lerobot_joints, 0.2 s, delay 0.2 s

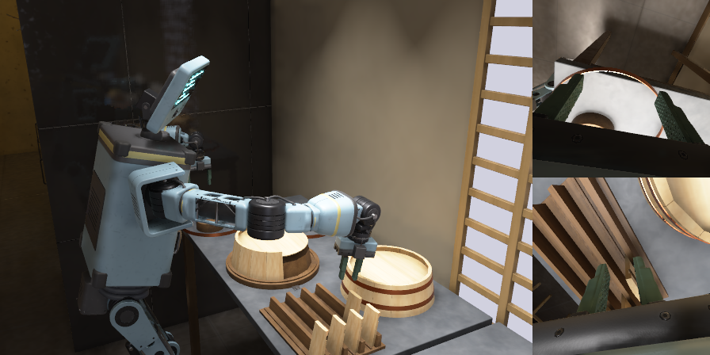R joints 110 63 -103 68 100 -92 -68, 480 -527 142, -17 6 -98, 94 -29 -18, 30. L joints 104 88 -95 108 -91 84 -68, 372 500 131, 0 -2 -100, 100 2 0, 88. Torso joints 484. Base. Camera -301 -1572 884, 42 85 -32, 89 -45 -1
{"right_j1.pos": 110.3, "right_j2.pos": 63.0, "right_j3.pos": -103.1, "right_j4.pos": 68.3, "right_j5.pos": 99.8, "right_j6.pos": -91.9, "right_j7.pos": -68.0, "right_grip.pos": 28, "left_j1.pos": 104.0, "left_j2.pos": 87.5, "left_j3.pos": -94.8, "left_j4.pos": 108.0, "left_j5.pos": -91.0, "left_j6.pos": 83.9, "left_j7.pos": -68.4, "left_grip.pos": 80, "t1.pos": 483.8, "forward.pos": 0.0, "left.pos": 0.0, "turn_left.pos": 0.0}

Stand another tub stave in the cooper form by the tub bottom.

{"right_j1.pos": 110.6, "right_j2.pos": 63.0, "right_j3.pos": -105.3, "right_j4.pos": 60.6, "right_j5.pos": 97.2, "right_j6.pos": -92.3, "right_j7.pos": -93.5, "right_grip.pos": 28, "left_j1.pos": 103.9, "left_j2.pos": 87.5, "left_j3.pos": -94.9, "left_j4.pos": 107.9, "left_j5.pos": -91.0, "left_j6.pos": 83.9, "left_j7.pos": -68.5, "left_grip.pos": 80, "t1.pos": 484.1, "forward.pos": 0.1, "left.pos": 0.0, "turn_left.pos": 0.0}
